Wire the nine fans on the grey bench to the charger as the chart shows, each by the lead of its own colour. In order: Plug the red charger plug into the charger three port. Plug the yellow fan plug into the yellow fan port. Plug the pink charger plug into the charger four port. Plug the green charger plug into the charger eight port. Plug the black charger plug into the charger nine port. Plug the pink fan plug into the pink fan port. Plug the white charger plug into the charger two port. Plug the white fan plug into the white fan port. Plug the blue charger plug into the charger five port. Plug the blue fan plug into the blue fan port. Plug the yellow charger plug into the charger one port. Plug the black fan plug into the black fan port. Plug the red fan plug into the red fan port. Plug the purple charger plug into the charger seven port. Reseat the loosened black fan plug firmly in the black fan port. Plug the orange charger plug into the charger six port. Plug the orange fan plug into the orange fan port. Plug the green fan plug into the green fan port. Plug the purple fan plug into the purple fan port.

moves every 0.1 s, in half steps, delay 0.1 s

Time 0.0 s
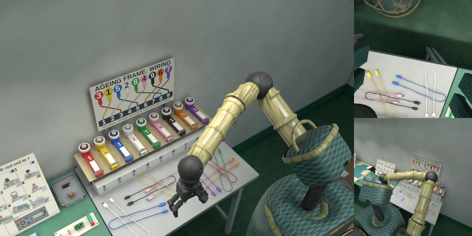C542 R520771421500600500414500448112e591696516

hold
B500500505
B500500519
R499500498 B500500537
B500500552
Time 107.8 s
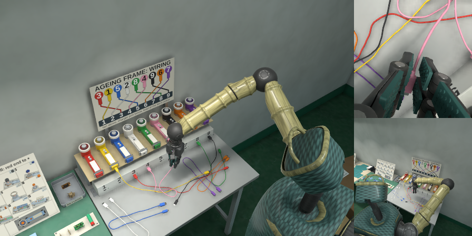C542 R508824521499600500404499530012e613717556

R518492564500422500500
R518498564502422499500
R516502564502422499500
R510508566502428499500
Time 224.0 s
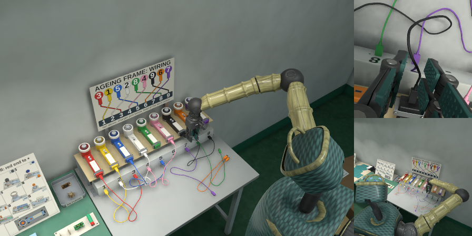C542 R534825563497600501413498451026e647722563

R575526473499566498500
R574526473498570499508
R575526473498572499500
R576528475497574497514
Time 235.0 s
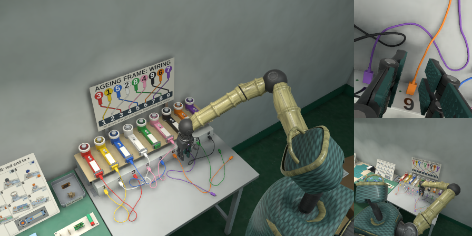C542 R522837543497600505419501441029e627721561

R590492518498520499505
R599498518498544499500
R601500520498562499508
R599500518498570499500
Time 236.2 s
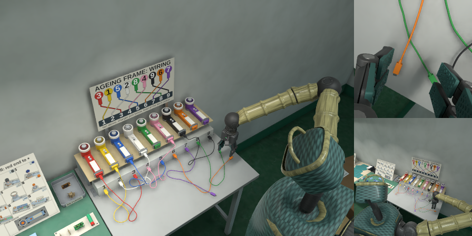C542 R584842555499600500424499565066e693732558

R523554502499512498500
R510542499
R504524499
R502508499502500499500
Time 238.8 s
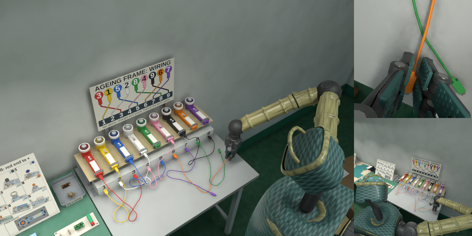C542 R587849556499600500420500561012e693733558

R455422519501432498500e473468501
R439434525501426498500
R426446531500424500500
R420456533500424500500
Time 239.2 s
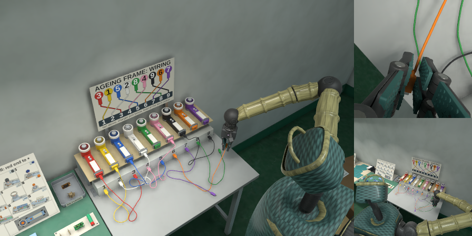C542 R576834560500600500401500513012e684725559

R417464536500424500500
R415470538501424502500
R416476542502428501500
R427492543502452501500
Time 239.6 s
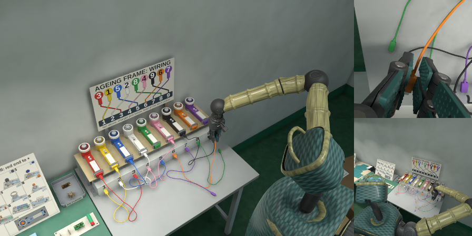C542 R558826569500600500410500456012e666721562

R438504544501476502500
R458512537501490502500
R478514527
R493508512
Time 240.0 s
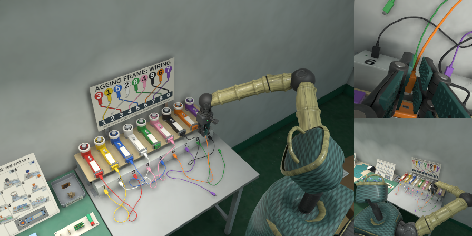C542 R546827577500600500419500441012e655722563

R499502502
hold
hold
R494500502502500499500
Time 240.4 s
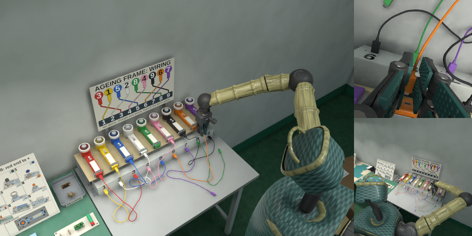C542 R545828578499600500419500441012e655722563

R488500503504500501500
R484502502
R487502504502500501500
R491500505
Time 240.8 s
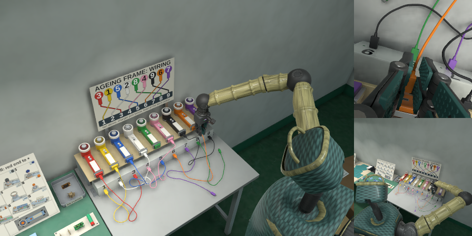C542 R542828579499600502419501441012e652722563

R495498504
R495498504
R493500506
R492500508
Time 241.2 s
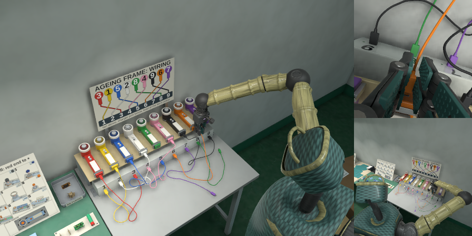C542 R541828581499600502419500441012e651722563

R492500508
R494500508
hold
hold
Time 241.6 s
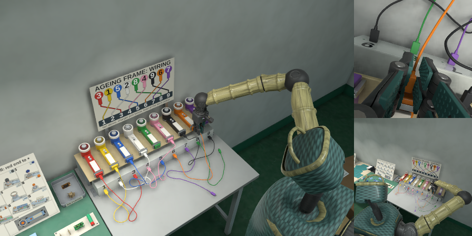C542 R541828582499600502419500441012e650723563

hold
R495500505
R494500508
R494500508502500501500
R493500510505500503500
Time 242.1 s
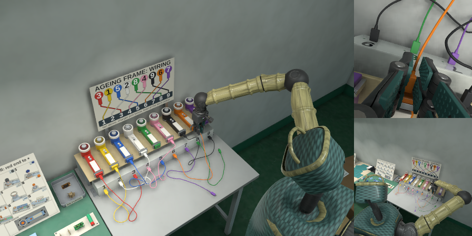C542 R540828582499600502419500441012e650723563

R493502510507500504500
R493502510510500507500
R494502508508500506500
R497500505501500502500
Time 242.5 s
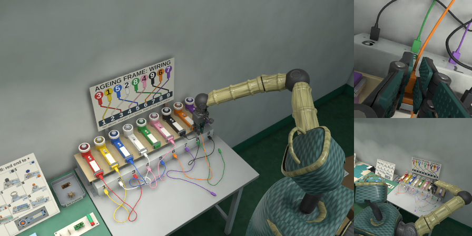C542 R541829582497600505419501441012e650722563

R499498502
R499498498500500500500
hold
hold
R499498498500500500514
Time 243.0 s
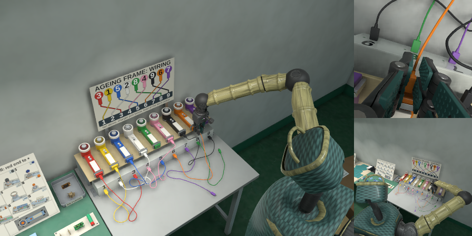C542 R541828582497600504419501441012e651722563

hold
hold
hold
R503492495
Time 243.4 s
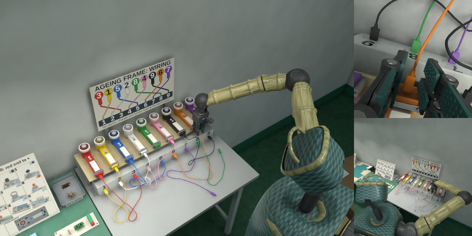C542 R541828582497600504419500441026e651722563

R506478490
R520470482500502500500
R541474476
R567490471498514499500
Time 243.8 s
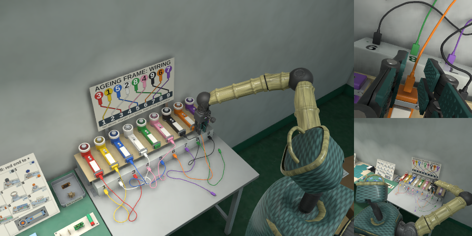C542 R545823578497600505419500442026e658720562

R588504467495536497500
R599520466495548497507
R597534467493550498500
R583552471493538498517
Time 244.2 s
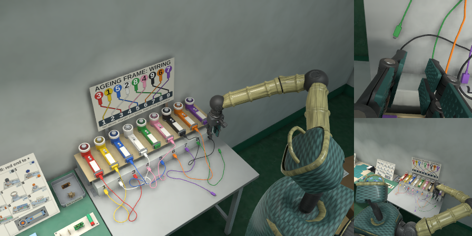C542 R566827571499600501405500470033e677723560

R559572479498518499500
R536584486499506498514
R518584491
R507570496499500498509
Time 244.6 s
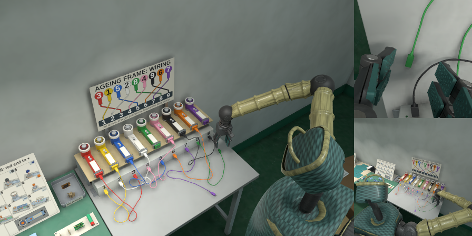C542 R575845568500600500402500478058e680730561

R503548497
R501524498
R501508498e502508501
Re506508500
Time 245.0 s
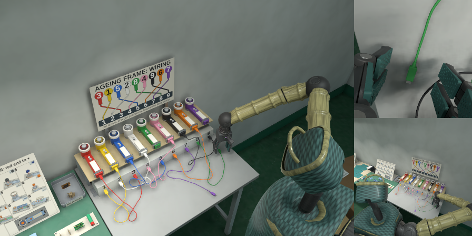C542 R576852568501600500402501478066e678731562

hold
hold
R498510499501498502460
R498522499
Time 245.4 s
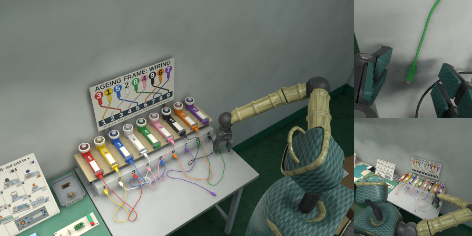C542 R576852568500600500402500478065e679733562

R498526499
R498526499
R500520500
R502514499
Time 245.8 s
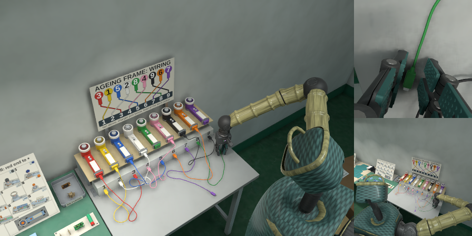C542 R575858568500600500403500477026e676735563

R500506500
hold
hold
R499500498500498500474
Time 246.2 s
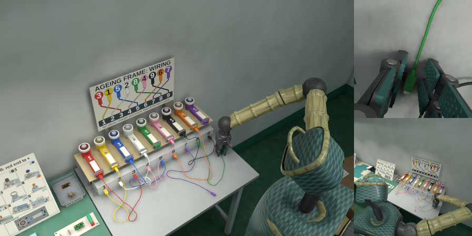C542 R575859568500600500403500478026e676735564

R499500498
hold
hold
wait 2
R499482498
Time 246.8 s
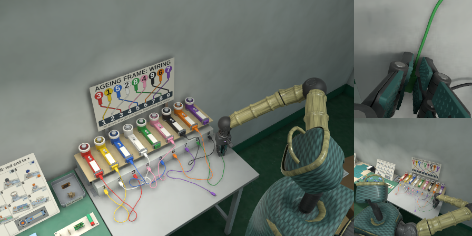C542 R575859568500600500403500477012e676735564

R499462498
R496440495
R492426488500498500500
R478424467500494500500
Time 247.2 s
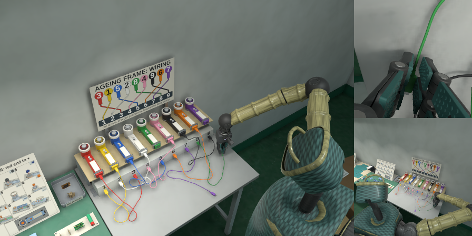C542 R575849567499600500403499477012e680731562

R466434445499490498500
R449456421499486498500
R436476406500486500500
R424488405500486500500
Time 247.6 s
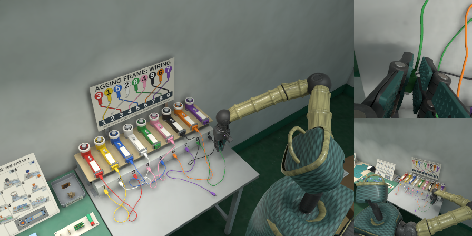C542 R566837553500600501405500468012e670723561

R412490415498486501500e391476505
R400486430498486501500e384480501
R388480450501484502500e382482495
R381476469501484502500
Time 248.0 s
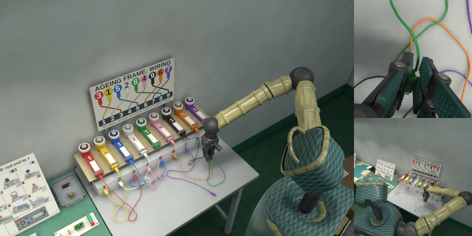C542 R546834536500600501409501458012e644717561

R377474484499486502500
R378472495499486502500
R378470501501486502500
R379472505501486502500
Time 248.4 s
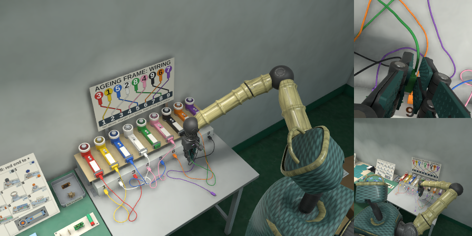C542 R523829533500600500414500449012e626716559

R382480510501488502500
R402496521
R426510531502498501500
R455514531
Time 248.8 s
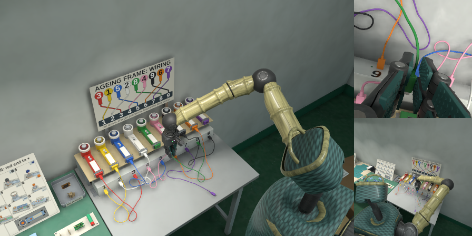C542 R498825535500600500418500442012e606718554

R478514525
R492508515501500502500
hold
hold
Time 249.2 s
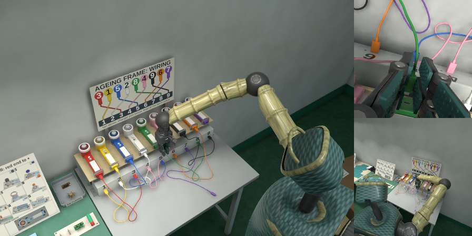C542 R491828540499600501419500442012e601722554

hold
R494502502
R489502505
R487502506501500502500
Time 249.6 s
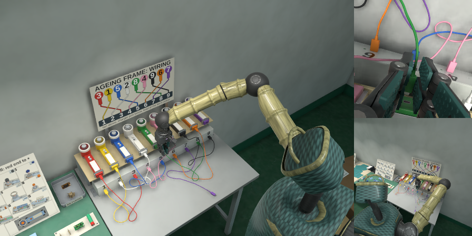C542 R491828540499600501419500442012e601722553

R489502505
R493500504
R495498505
R495500505
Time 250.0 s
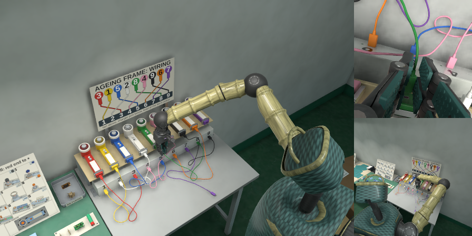C542 R489829541498600501419499442012e599723553

R495500505
R494500508
R493500510
R493500510
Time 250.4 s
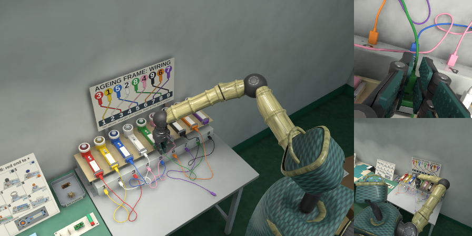C542 R488828543499600501419499442012e599724553

hold
R495500505502498501500
hold
R495500505
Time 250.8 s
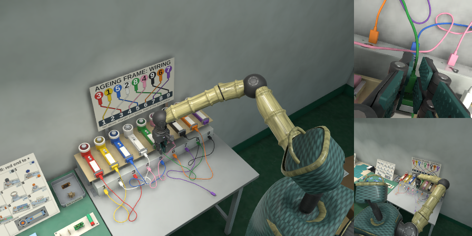C542 R487828543499600500419500441012e598724553

R494500510
R491502513
R490502515503502503500
R491502513
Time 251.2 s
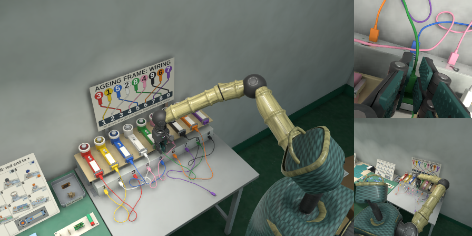C542 R487828543499600500419499441012e598725553

R491502513508500506500
R493504510510500507500
R494502510
R496502507502500501500
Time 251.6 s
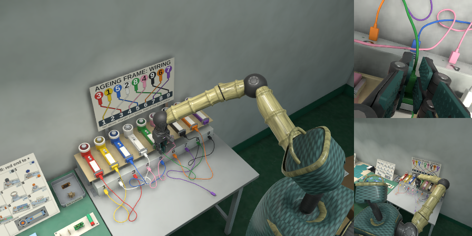C542 R487829543497600503419499441012e598724553

R499500502500500500500
R500500500500500500500
R502500499
hold
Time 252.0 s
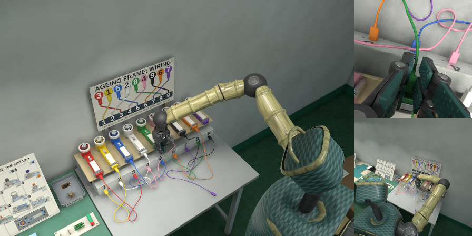C542 R487829543497600503419499441012e599723553

hold
R501500498500500500514
hold
hold
hold
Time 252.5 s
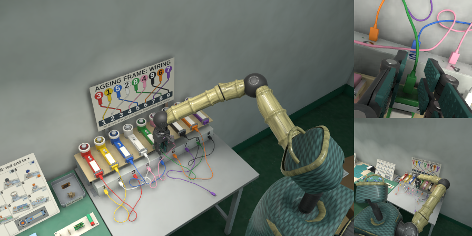C542 R487829543497600503419499441026e599723553

R501492498
R506480492
R518472483
R533474470498502501500
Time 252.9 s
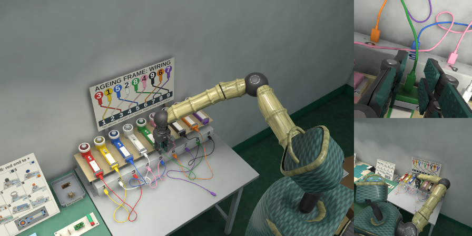C542 R488826542497600503419499441026e600722553

R547484462498514499500
R561498458499536498500
R565508457499556498500e530462496
R560508461498568501500e525462493
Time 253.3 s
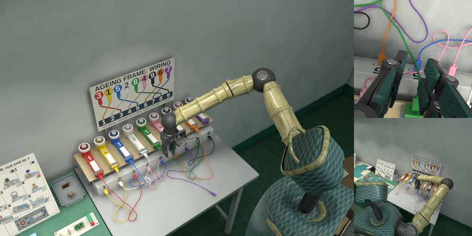C542 R500824534498600503409499458026e607716554

R554508464498572501500
R554508464498574499500
R557510465498576499500
R554508464498576499500
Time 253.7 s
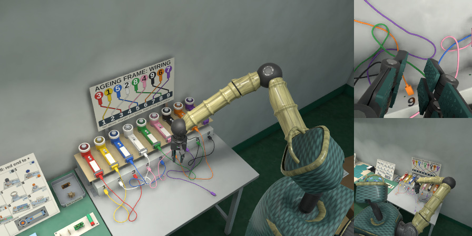C542 R514826525499600503402499519026e613706552

R554508464498576499507
R554508464498576501500
R556510464498576501509
R554508464498574501500e510464483
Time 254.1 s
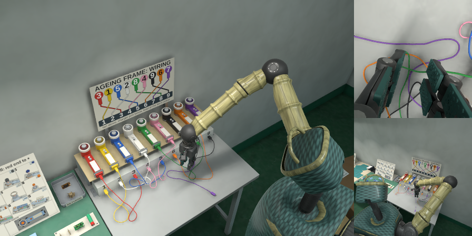C542 R525828518500600502424499565036e616701550

R554508464498576499506e507462479
R554510464498576499500
R554510464498574501506
R555510466500576500500
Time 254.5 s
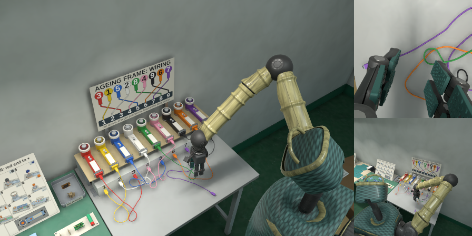C542 R539831509500600500479500598052e619691545

R554514464500576500506
R552520465500576500500
R549530468498574501506
R544544471498570501500
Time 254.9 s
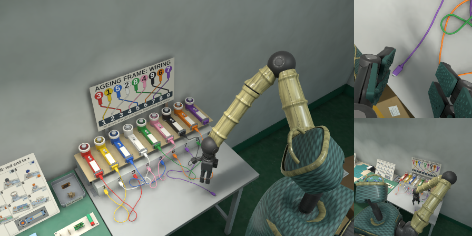C542 R551836502500600500536500593065e616684539

R535556478500556500500
R522564483500532500500
R512558490500514500500
R505542496
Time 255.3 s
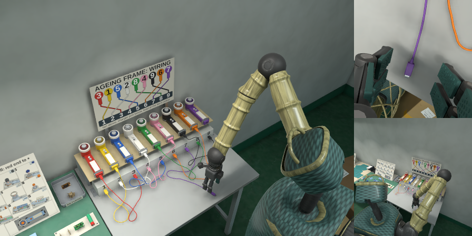C542 R556847498500600500560501580065e607686537

R502524499
hold
R499500498
hold
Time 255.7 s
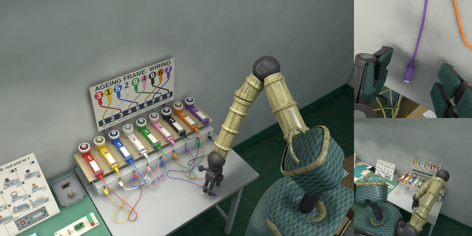C542 R557852498500600500561500579065e602690537

hold
R498516499500498500461
R497532497
R499534496499498498500
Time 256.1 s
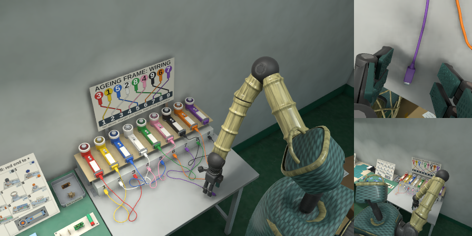C542 R556854498500600500560500580057e601691538

R499524498
R499512498
hold
hold
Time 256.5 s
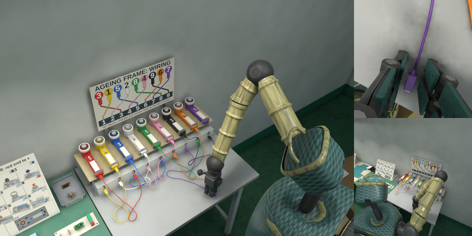C542 R556859497500600499560500580026e597696539

R500498500502500499474
hold
hold
R500500500
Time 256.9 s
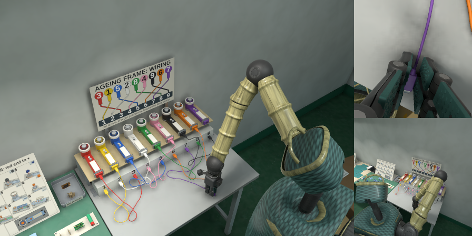C542 R556859497501600500560499580012e596696539

hold
hold
hold
R499486498
R500468500
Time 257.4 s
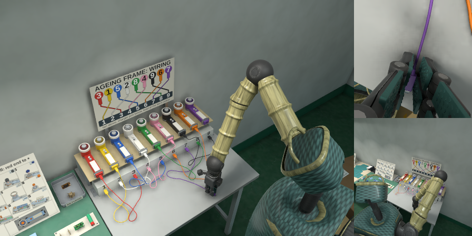C542 R556858497501600500560499580012e596696539

R505450509500494500500
R512442520500484500500
R521450538500464500500
R530464556500444500500
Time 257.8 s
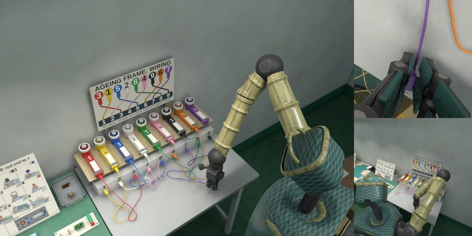C542 R558847501500600500552500586012e605687537

R537480566499434498500
R538490570499428498500
R536494569500426500500
R534496569502426499500
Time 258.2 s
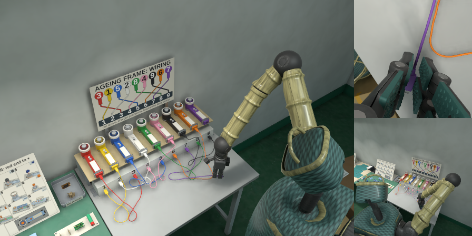C542 R566843515500600499503501600012e625686543

R532496570502426499500
R524492572502428499500
R520488571501430498500
R516484570501430498500
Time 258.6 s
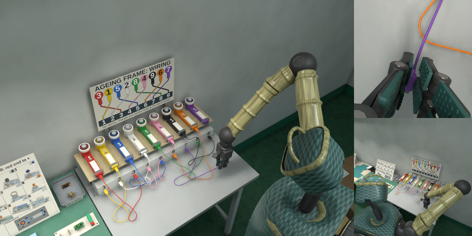C542 R572842531500600500450500587012e645691549

R508480573502428499500
R504478576502426499500
R500476575502426499500
R494472574500426500500
